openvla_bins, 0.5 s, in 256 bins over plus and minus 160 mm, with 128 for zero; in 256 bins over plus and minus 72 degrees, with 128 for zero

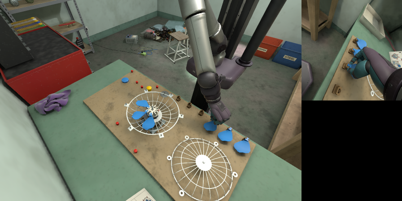R 318 99 670, 0 62 78, 67 58 -46, 3, tips 14 32 124, 16 55 125, 7 45 63, -10 43 56, -22 42 51. Base. Camera 626, -3 -65 -76

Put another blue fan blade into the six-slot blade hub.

127 128 128 133 124 132 0 128 128 128 128 128 128 128 128 128 128 128 128 128 128 128 128 128 128
